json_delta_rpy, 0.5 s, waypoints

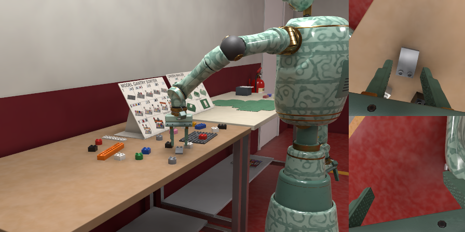R -33 -310 538, -26 -14 -96, 30 93 -21, 110. L 309 598 904, -1 0 -100, 79 61 -1, 45. Base. Camera -641 1717 1301, 65 -74 -19, -75 -66 -1

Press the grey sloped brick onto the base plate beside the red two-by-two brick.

{"right": {"position": {"x": 0.3, "y": 0.1, "z": 0.0}}, "left": {"position": {"x": 0.4, "y": 1.2, "z": -26.3}, "rotation": {"roll": 0.3, "pitch": -0.3, "yaw": 0.5}}, "base": {"forward": 0.0, "left": -0.2, "turn_left": 0.0}}
